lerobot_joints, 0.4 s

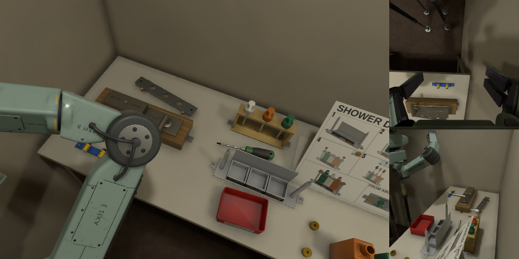R joints 13 115 -53 117 -49 107 -61, 401 263 269, 0 0 -100, 0 100 0, 120. Torso joints 618. Base. Camera 355 -204 797, 51 12 -85, 34 -94 7
{"j1.pos": 13.3, "j2.pos": 114.6, "j3.pos": -52.8, "j4.pos": 117.4, "j5.pos": -49.3, "j6.pos": 107.4, "j7.pos": -61.1, "grip.pos": 100, "t1.pos": 618.2, "forward.pos": 0.0, "left.pos": 0.0, "turn_left.pos": 0.0}

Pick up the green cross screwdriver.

{"j1.pos": 13.4, "j2.pos": 114.6, "j3.pos": -52.7, "j4.pos": 117.4, "j5.pos": -49.3, "j6.pos": 107.3, "j7.pos": -61.0, "grip.pos": 100, "t1.pos": 618.2, "forward.pos": 71.4, "left.pos": -62.9, "turn_left.pos": -7.2}
